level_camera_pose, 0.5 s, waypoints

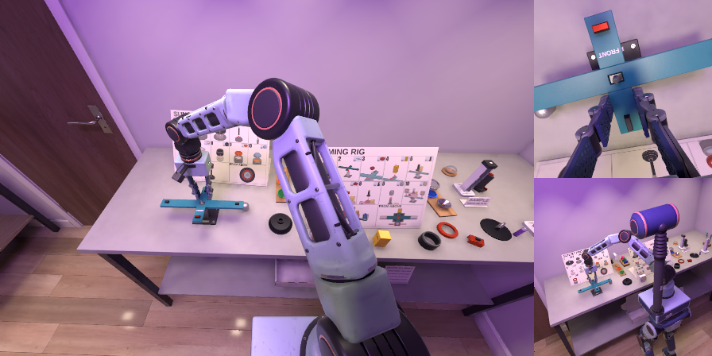R -235 602 503, -1 100 0, -100 -1 3, 31. Base. Head 0 46. Camera 695, 0 72 70, 100 0 0
R441651376499600500400499503031 B500500500 E500500

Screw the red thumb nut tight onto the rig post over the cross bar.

R441650376499600499400499503046
